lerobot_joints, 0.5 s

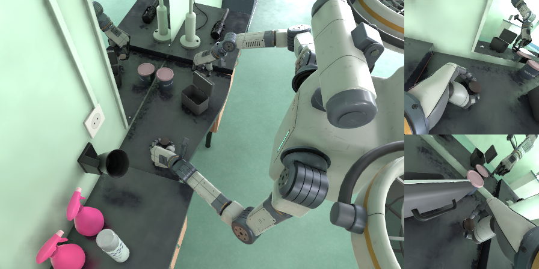R joints 10 71 -29 83 76 -33 -6, 444 -420 50, 2 -1 -100, 99 11 2, 20, tips 15 21 124, 15 67 125, 6 44 64, -10 41 57, -21 40 52. L joints 9 9 -31 82 25 -24 52, 481 -44 19, 17 -79 -59, -98 -21 0, 30, tips 15 -24 124, 24 -69 125, 6 -69 125, -9 -41 57, -21 -41 51. Torso joints 590. Camera 228 479 973, 11 -54 -84, -96 -28 5
{"right_j1.pos": 10.4, "right_j2.pos": 71.4, "right_j3.pos": -29.1, "right_j4.pos": 83.4, "right_j5.pos": 76.5, "right_j6.pos": -33.0, "right_j7.pos": -6.2, "right_grip.pos": 20, "right_thumb_x.pos": 15.3, "right_thumb_y.pos": 20.9, "right_thumb_z.pos": 124.4, "right_index_x.pos": 15.2, "right_index_y.pos": 67.3, "right_index_z.pos": 125.3, "right_middle_x.pos": 6.4, "right_middle_y.pos": 43.8, "right_middle_z.pos": 63.9, "right_ring_x.pos": -9.8, "right_ring_y.pos": 41.1, "right_ring_z.pos": 56.9, "right_little_x.pos": -21.0, "right_little_y.pos": 40.0, "right_little_z.pos": 51.8, "left_j1.pos": 8.6, "left_j2.pos": 9.1, "left_j3.pos": -31.1, "left_j4.pos": 82.3, "left_j5.pos": 24.7, "left_j6.pos": -23.8, "left_j7.pos": 52.2, "left_grip.pos": 31, "left_thumb_x.pos": 15.2, "left_thumb_y.pos": -24.0, "left_thumb_z.pos": 124.3, "left_index_x.pos": 24.2, "left_index_y.pos": -68.6, "left_index_z.pos": 125.5, "left_middle_x.pos": 6.2, "left_middle_y.pos": -69.1, "left_middle_z.pos": 125.1, "left_ring_x.pos": -9.5, "left_ring_y.pos": -40.6, "left_ring_z.pos": 57.0, "left_little_x.pos": -21.4, "left_little_y.pos": -40.8, "left_little_z.pos": 51.3, "t1.pos": 590.2}

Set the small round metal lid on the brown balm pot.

{"right_j1.pos": 33.0, "right_j2.pos": 60.6, "right_j3.pos": -30.6, "right_j4.pos": 73.4, "right_j5.pos": 84.3, "right_j6.pos": -56.4, "right_j7.pos": -32.6, "right_grip.pos": 5, "right_thumb_x.pos": 16.2, "right_thumb_y.pos": 28.0, "right_thumb_z.pos": 123.3, "right_index_x.pos": 15.5, "right_index_y.pos": 60.8, "right_index_z.pos": 123.5, "right_middle_x.pos": 6.4, "right_middle_y.pos": 44.7, "right_middle_z.pos": 64.9, "right_ring_x.pos": -10.2, "right_ring_y.pos": 42.6, "right_ring_z.pos": 57.8, "right_little_x.pos": -21.1, "right_little_y.pos": 41.2, "right_little_z.pos": 52.7, "left_j1.pos": 8.6, "left_j2.pos": 9.1, "left_j3.pos": -31.1, "left_j4.pos": 82.3, "left_j5.pos": 24.7, "left_j6.pos": -23.8, "left_j7.pos": 52.2, "left_grip.pos": 16, "left_thumb_x.pos": 15.4, "left_thumb_y.pos": -34.4, "left_thumb_z.pos": 122.2, "left_index_x.pos": 23.5, "left_index_y.pos": -62.9, "left_index_z.pos": 124.2, "left_middle_x.pos": 6.0, "left_middle_y.pos": -64.1, "left_middle_z.pos": 123.7, "left_ring_x.pos": -10.3, "left_ring_y.pos": -42.2, "left_ring_z.pos": 56.0, "left_little_x.pos": -21.2, "left_little_y.pos": -41.2, "left_little_z.pos": 50.9, "t1.pos": 590.2}
